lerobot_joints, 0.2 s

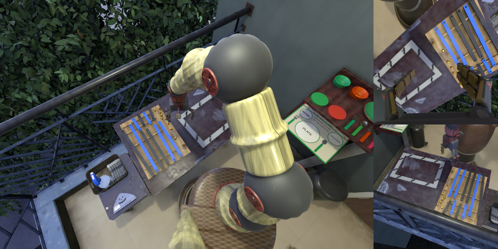R joints -34 13 33 100 -1 33 27, 452 278 880, -1 -1 -100, -13 99 -1, 116. Torso joints 213. Base. Camera 38 201 1682, 43 4 -90, 10 -99 0
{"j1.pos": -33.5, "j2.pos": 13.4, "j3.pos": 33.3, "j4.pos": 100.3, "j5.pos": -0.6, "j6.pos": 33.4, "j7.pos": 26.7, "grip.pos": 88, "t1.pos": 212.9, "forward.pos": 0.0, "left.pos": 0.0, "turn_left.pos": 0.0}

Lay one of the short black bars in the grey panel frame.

{"j1.pos": -36.8, "j2.pos": 19.0, "j3.pos": 32.9, "j4.pos": 94.9, "j5.pos": -0.3, "j6.pos": 33.1, "j7.pos": 25.3, "grip.pos": 58, "t1.pos": 212.9, "forward.pos": 0.1, "left.pos": -0.1, "turn_left.pos": 0.0}
